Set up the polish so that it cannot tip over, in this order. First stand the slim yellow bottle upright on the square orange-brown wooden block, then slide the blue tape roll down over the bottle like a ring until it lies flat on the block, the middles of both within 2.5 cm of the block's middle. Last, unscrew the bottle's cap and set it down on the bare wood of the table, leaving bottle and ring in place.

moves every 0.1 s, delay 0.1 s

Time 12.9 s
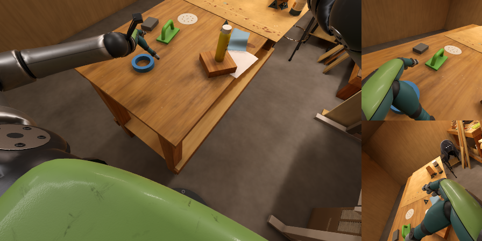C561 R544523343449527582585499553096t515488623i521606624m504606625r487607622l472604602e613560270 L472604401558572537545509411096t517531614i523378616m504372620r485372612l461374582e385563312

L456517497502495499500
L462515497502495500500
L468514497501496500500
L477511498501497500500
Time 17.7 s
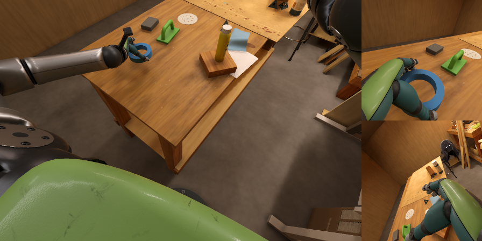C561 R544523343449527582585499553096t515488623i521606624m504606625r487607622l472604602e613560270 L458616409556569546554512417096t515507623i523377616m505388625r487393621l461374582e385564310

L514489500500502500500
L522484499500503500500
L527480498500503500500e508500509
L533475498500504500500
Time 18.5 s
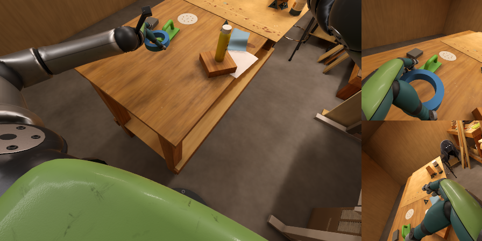C561 R544523343449527582585499553096t515488623i521606624m504606625r487607622l472604602e613560270 L481599408560569540545512412096t515507623i523377616m505388625r487393621l461374582e392567317

L541471498500505500500
L542472498500506500500e526501520
L542475498500506500500e528500520
L545477497500505499500e532502520
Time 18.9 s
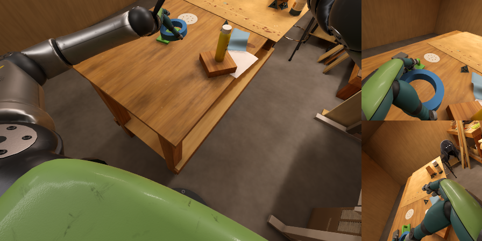C561 R544523343450527582585499553096t515488623i521606624m504606625r487607622l472604602e613560270 L500586407563569535538512408096t515507623i523377616m505388625r487393621l461374582e402569326

L546480497500505499500
L548484497500506500500
L548488497500506500500
L548492497500505500500e538501515
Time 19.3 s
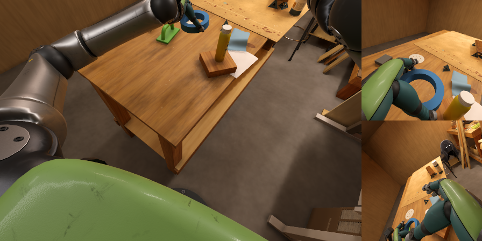C561 R544523343450527582585499553096t515488623i521606624m504606625r487607622l472604602e613560270 L521578405566569529530512405096t515507623i523377615m505388625r487393621l461374582e417570334

L547495497500505500500e537500512
L541498498500504500500e533501509
L534501498500503500500e527501506
L524501498501503500500
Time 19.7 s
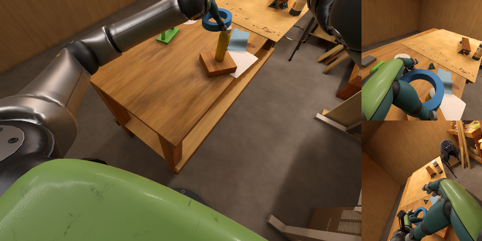C561 R544523343450527582585499553096t515488623i521606624m504606625r487607622l472604602e613560270 L538576404568569525523512403096t515507623i523377615m505388625r487393621l461374582e433571339

L517500499
L508501499
hold
L500500500
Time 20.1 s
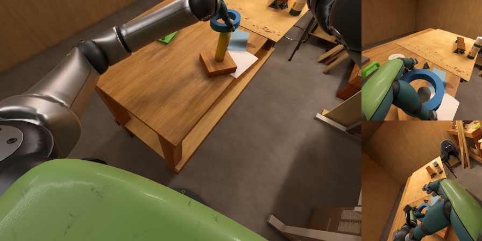C561 R544523343449527582585499553096t515488623i521606624m504606625r487607622l472604602e613560270 L546576403568569524521513403096t515507623i523377615m505388625r487393621l461374582e440571341

hold
L501500501
L506504504
L510510506
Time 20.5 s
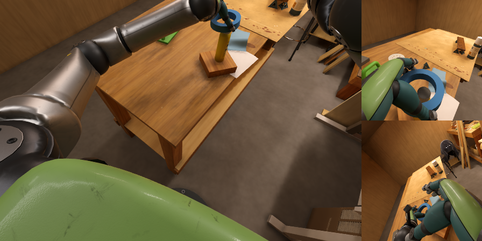C561 R544523343449527582585499553096t515488623i521606624m504606625r487607622l472604602e613560270 L547577404568569524521513403096t515507623i523376615m505388625r487393621l461374582e440571341

L509520505
L506530503
L502536502e500514495
L500539500e498515494
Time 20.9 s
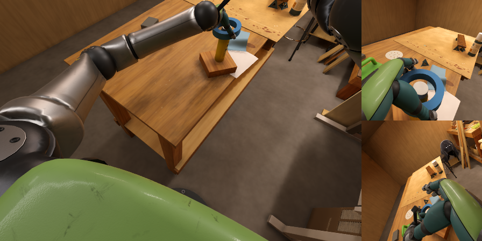C561 R544523343449527582585499553096t515488623i521606624m504606625r487607622l472604602e613560270 L550587406568569523521513403096t515507623i523376615m505388625r487393621l461374582e444575340

L499540500e499517493
L500541499e500518492
L500539500e501516492
L499538499
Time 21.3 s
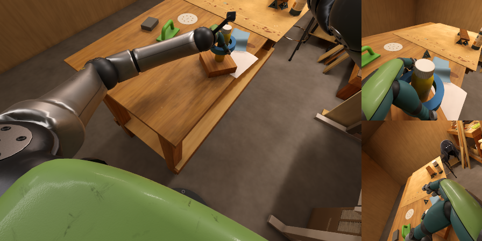C561 R544523343449527582585499553096t515488623i521606624m504606625r487607622l472604602e613560270 L551605406568569523521512403096t515507623i523376615m505388625r487393621l461374582e444582337

L499532499
L499525500
L500517500
L500512500
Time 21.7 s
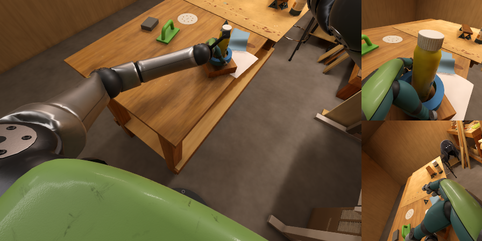C561 R544523343449527582585499553096t515488623i521606624m504606625r487607622l472604602e613560270 L550618406568569524521512403096t515507623i523376615m505388625r487393621l461374582e445588333

L500508500
L499507500
L499505500
hold
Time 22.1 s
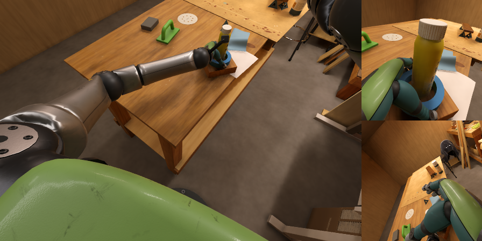C561 R544523343449527582585499553096t515488623i521606624m504606625r487607622l472604602e613560270 L551621406569569524521513403096t516507623i523376615m505388625r488392621l461374582e445590332

hold
hold
Lt508505499m500490497r499490496
Lt513515496m500486495r498486494
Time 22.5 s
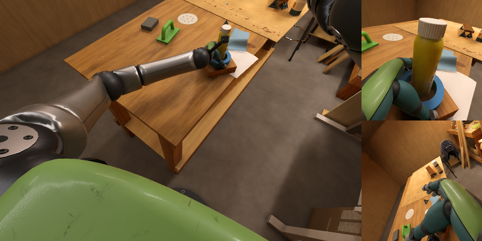C561 R544523343449527582585499553096t515488623i521606624m504606625r487607622l472604602e613560270 L550621406569569524521513403096t516507623i523376615m505388625r488392621l461374582e445590332

Lt510519494m500486495r496487494
Lt502516494m500488495r496487493
Lt493509496m499494498r499492496
L500500500t491505498m499498500
